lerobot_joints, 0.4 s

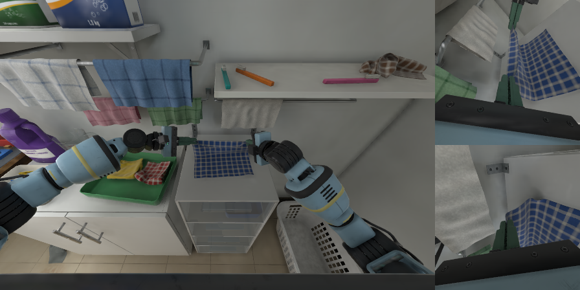R joints 50 26 -36 112 15 -66 -60, 597 -131 994, 83 26 -50, -48 -14 -87, 2. L joints 79 44 -72 89 121 -28 62, 600 101 1001, 40 -85 -34, -55 8 -83, 2. Torso joints 472. Base. Head 0 43. Camera 152 0 1397, 73 0 -68, 0 -100 0
{"right_j1.pos": 50.3, "right_j2.pos": 25.8, "right_j3.pos": -36.2, "right_j4.pos": 111.9, "right_j5.pos": 15.2, "right_j6.pos": -66.0, "right_j7.pos": -60.1, "right_grip.pos": 2, "left_j1.pos": 79.1, "left_j2.pos": 43.9, "left_j3.pos": -71.7, "left_j4.pos": 88.6, "left_j5.pos": 121.0, "left_j6.pos": -28.5, "left_j7.pos": 61.8, "left_grip.pos": 2, "t1.pos": 472.4, "forward.pos": 0.0, "left.pos": 0.0, "turn_left.pos": 0.0, "pan.pos": 0.0, "tilt.pos": 43.1}

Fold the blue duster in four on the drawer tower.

{"right_j1.pos": 46.1, "right_j2.pos": 24.3, "right_j3.pos": -36.9, "right_j4.pos": 114.4, "right_j5.pos": 6.6, "right_j6.pos": -68.6, "right_j7.pos": -55.3, "right_grip.pos": 0, "left_j1.pos": 74.3, "left_j2.pos": 43.1, "left_j3.pos": -66.7, "left_j4.pos": 87.2, "left_j5.pos": 123.7, "left_j6.pos": -36.4, "left_j7.pos": 47.6, "left_grip.pos": 0, "t1.pos": 472.5, "forward.pos": -0.1, "left.pos": 0.1, "turn_left.pos": 0.0, "pan.pos": 0.0, "tilt.pos": 43.1}
